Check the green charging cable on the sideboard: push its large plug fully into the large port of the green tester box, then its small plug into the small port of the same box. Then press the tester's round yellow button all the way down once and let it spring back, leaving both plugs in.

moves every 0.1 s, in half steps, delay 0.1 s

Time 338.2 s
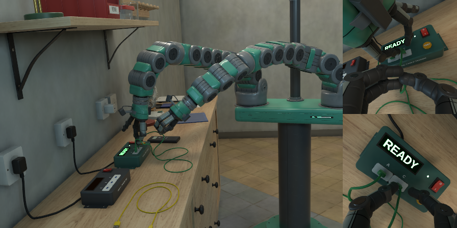C513 R461598590482598503450488586056t500489645i512603628m488521647e517523634 L482590588422562493530547583000t500507630i512497630m488498632e588530626

Rm500493501
Rm500492501
Rm500492500
Rm500493499
hold
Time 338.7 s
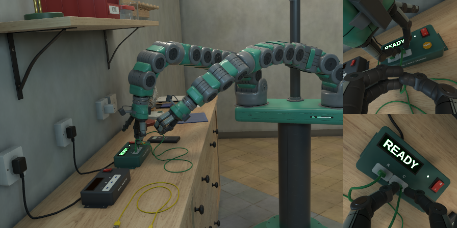C513 R461598590482598503450488586050t500491645i512603628m488513648e517523634 L482590588422562493530547583000t500507630i512497630m488498632e588530626

hold
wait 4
R500502500
hold
Rt500501499
Rt500502498
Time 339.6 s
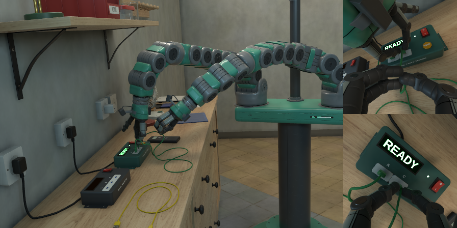C513 R461598590482598503450488586048t500491645i512603628m488509647e517523634 L482590588422562493530547583000t500507630i512497630m488498632e588530626

Rt500504496m500498499
Rt500505496
R500502500t500505496m500497499
R500504500
R500504500t500504499m500496499
